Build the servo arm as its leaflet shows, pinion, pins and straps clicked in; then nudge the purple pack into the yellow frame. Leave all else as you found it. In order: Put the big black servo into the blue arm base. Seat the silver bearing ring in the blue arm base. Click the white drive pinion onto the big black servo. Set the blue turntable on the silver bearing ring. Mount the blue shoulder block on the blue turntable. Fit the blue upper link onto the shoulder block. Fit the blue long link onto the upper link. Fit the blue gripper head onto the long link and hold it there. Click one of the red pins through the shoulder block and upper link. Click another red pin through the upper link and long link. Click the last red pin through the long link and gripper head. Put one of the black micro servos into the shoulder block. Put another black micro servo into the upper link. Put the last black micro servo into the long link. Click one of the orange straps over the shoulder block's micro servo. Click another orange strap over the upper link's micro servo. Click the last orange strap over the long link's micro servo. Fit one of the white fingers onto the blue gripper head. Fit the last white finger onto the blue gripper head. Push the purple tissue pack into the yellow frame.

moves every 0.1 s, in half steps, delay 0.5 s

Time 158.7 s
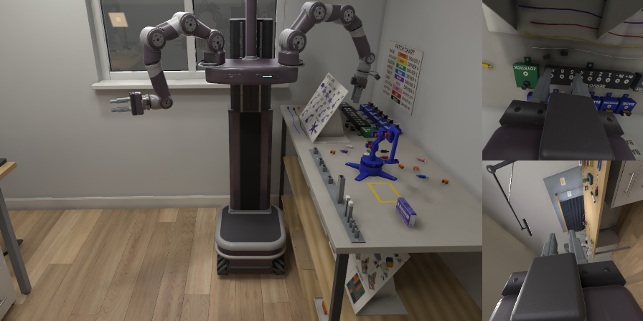C525 R359616648406500466503600494026e409548663 L654639748486599501506500600044e621529731

hold
L496520502500498500500
L494542504500494500500
L492554504500490498500
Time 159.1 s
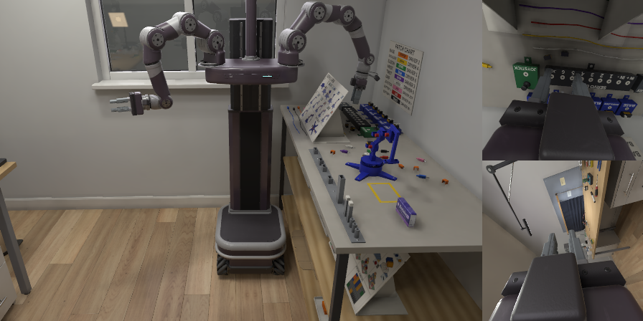C525 R359616648406500466503600494026e409548663 L653643748486599501506500600044e621531731

L490558503500490498500
L490560503500490500500
L490558503502490500500
L492550504502492498500
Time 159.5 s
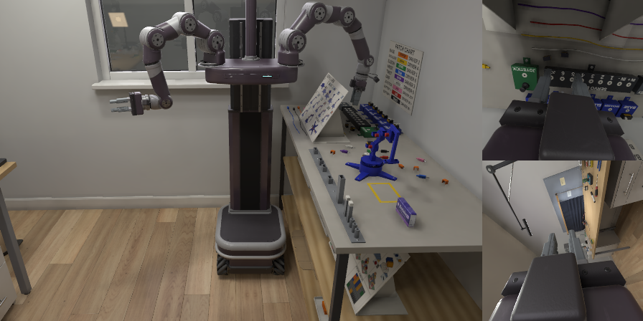C525 R359616648406501466503600494026e409548663 L653646748486599500505500600044e622532732

L494538504500494498500
L496520502
L498506500
hold
